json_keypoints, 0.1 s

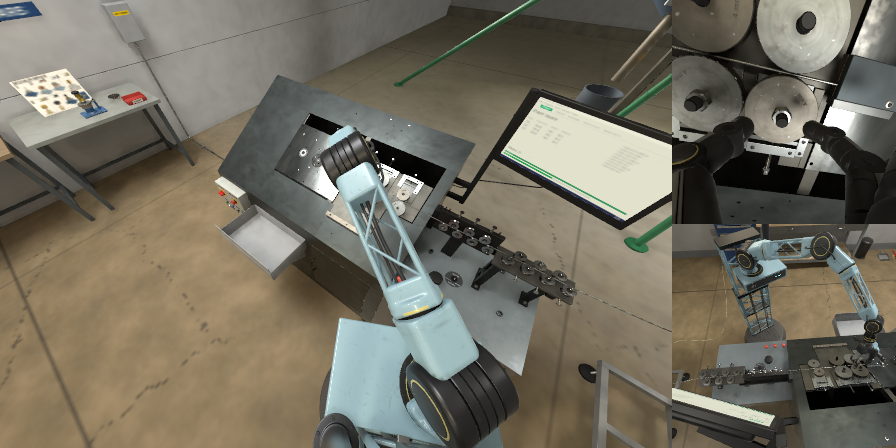R 1006 241 1160, 47 -21 -86, 32 95 -6, 54, tips 0 -46 176, 30 125 157, 0 32 178, -30 124 157. Base. Camera 14 216 1939, 60 10 -80, 16 -99 0
{"arm": {"points": [950.0, 266.3, 1262.7, 994.2, 206.3, 1161.6, 1017.8, 276.5, 1157.5], "thumb": [0.0, -46.0, 176.2], "index": [30.3, 124.7, 157.0], "middle": [0.0, 31.6, 178.1], "ring": [-30.3, 124.5, 156.7]}, "base": [0.0, 0.0, 0.000]}

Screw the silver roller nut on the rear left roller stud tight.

{"arm": {"points": [953.8, 264.3, 1256.5, 999.8, 210.7, 1154.9, 1019.4, 267.8, 1151.6], "thumb": [0.0, -34.0, 176.2], "index": [30.3, 124.3, 157.4], "middle": [0.0, 29.2, 178.2], "ring": [-30.3, 124.0, 157.5]}}
